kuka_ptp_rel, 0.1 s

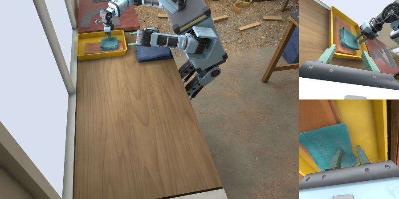R joints 117 41 -95 77 -92 86 -136, 601 -305 61, -2 -6 -100, -14 -99 6, 42. L joints 132 -2 -117 122 -164 81 148, 448 -126 140, 80 -47 -37, -29 -84 46, 77. Torso joints 382. Base. Camera 589 1409 1198, -12 -65 -75, -98 18 0

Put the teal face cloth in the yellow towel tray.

R: PTP_REL {A1 0.18, A2 0.19, A3 0.09, A4 0.21, A5 0.06, A6 0.22, A7 0.00}
